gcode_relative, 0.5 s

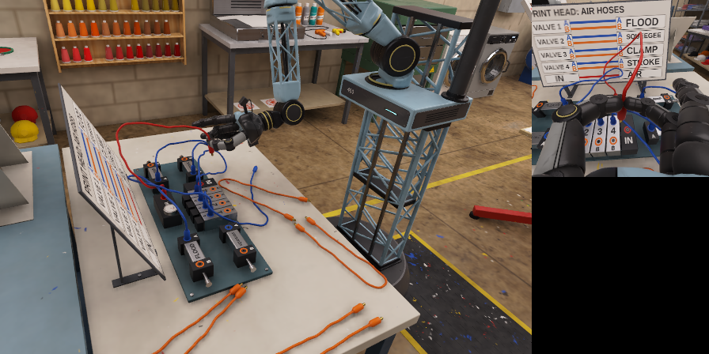R 768 -10 207, 96 -7 -26, -9 -99 -9, 0, tips 0 -8 158, 30 95 177, 0 15 161, -30 123 158. Base. Camera 1156 931 746, -46 -71 -54, -87 49 8

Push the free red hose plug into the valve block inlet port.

G91 G1 X14.5 Y-7.9 Z-85.4 A-4.5 B-1.3 C2.7 S0.0
